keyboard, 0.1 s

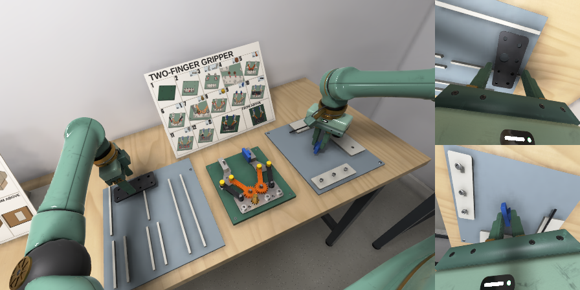R 277 508 468, 0 100 -1, -73 0 69, 16. L -326 513 366, 10 99 4, -39 0 92, 64. Base. Camera 556, -7 72 69, 99 10 0

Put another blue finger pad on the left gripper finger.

R> a3 r2 q1 x16
